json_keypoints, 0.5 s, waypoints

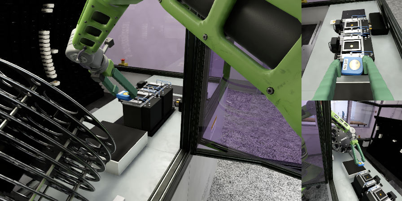R 936 60 225, 57 -46 -68, -62 -78 0, 61. Camera 101 229 547, 87 -30 -40, -33 -95 -1
{"arm": {"points": [868.2, 114.9, 306.7, 961.6, 91.6, 224.4, 911.1, 28.5, 224.7]}}

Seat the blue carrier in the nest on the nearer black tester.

{"arm": {"points": [885.9, 90.0, 318.1, 978.3, 68.3, 236.4, 937.0, 10.1, 236.4]}}
